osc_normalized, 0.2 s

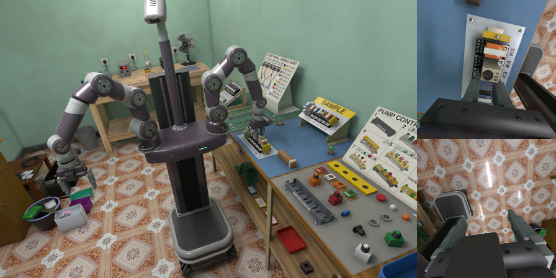R 240 -497 140, 0 0 -100, 0 -100 0, 94. L 83 421 61, 0 0 -100, 1 -100 0, 29. Base. Camera 1147 -147 776, -84 21 -51, 30 95 -10

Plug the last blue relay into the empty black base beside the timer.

[0.000, 0.000, 0.000, 0.000, 0.000, 0.000, -1.00, 0.000, 0.000, 0.000, 0.000, 0.000, 0.000, 0.10, 0.000, 0.000, 0.000]
